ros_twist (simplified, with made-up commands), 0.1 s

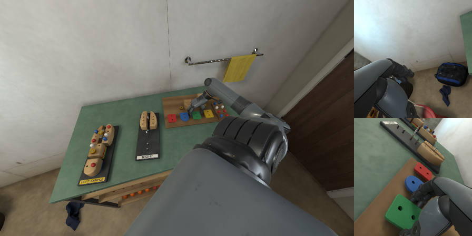R 328 -574 28, -1 0 -100, 68 73 -1, 51, tips 17 13 124, 27 81 125, 6 82 125, -13 40 63. L 414 443 356, 0 0 -100, -100 0 0, 96, tips 17 13 122, 29 -106 123, 6 -107 125, -18 -107 121. Base. Head -52 50. Camera 97 -61 630, 39 -51 -77, -79 -61 0

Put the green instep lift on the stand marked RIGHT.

right_twist: {linear: {x: 0.002, y: 0.014, z: 0.110}, angular: {x: 0.00, y: 0.00, z: 0.00}}
right_gripper: {position: 0.037}
right_thumb: {thumb_x: 0.000, thumb_y: 0.000, thumb_z: 0.000}
right_index: {index_x: 0.000, index_y: 0.000, index_z: 0.000}
right_middle: {middle_x: 0.000, middle_y: 0.000, middle_z: 0.000}
right_ring: {ring_x: 0.000, ring_y: 0.000, ring_z: 0.000}
left_twist: {linear: {x: 0.000, y: 0.000, z: 0.000}, angular: {x: 0.00, y: 0.00, z: 0.00}}
left_gripper: {position: 0.096}
left_thumb: {thumb_x: 0.000, thumb_y: 0.000, thumb_z: 0.000}
left_index: {index_x: 0.000, index_y: 0.000, index_z: 0.000}
left_middle: {middle_x: 0.000, middle_y: 0.000, middle_z: 0.000}
left_ring: {ring_x: 0.000, ring_y: 0.000, ring_z: 0.000}
cmd_vel: {linear: {x: 0.000, y: 0.000}, angular: {z: 0.00}}
head: {pan: 0.00, tilt: 0.00}
